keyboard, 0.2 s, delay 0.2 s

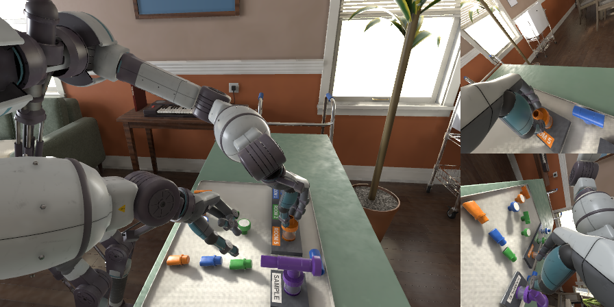R -5 444 480, 63 77 -10, 15 0 99, 24, tips 21 27 153, 22 89 155, 9 54 93. L 158 489 609, 0 100 0, -69 -1 -72, 30, tips 21 -33 153, 30 -82 154, 6 -83 154. Base. Camera 592, -1 43 90, 100 3 0

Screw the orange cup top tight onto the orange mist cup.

L> x6 thumb -1 -4 0 index 0 4 0 middle 0 4 0
